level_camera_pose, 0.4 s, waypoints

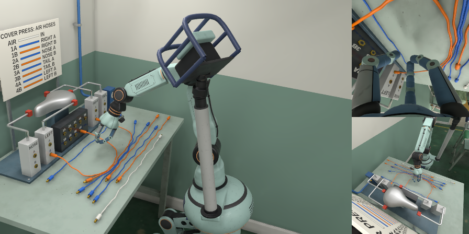R -284 827 1357, -40 90 -14, 40 4 -91, 18, tips 0 -34 146, 8 4 147, -8 4 147. Base. Camera 919, 4 44 90, 100 -10 0
R429707589460590486540504409018t500500500i500500500m500500500 B500500500

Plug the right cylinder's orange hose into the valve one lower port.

R430711553468592477566504425018t500499499
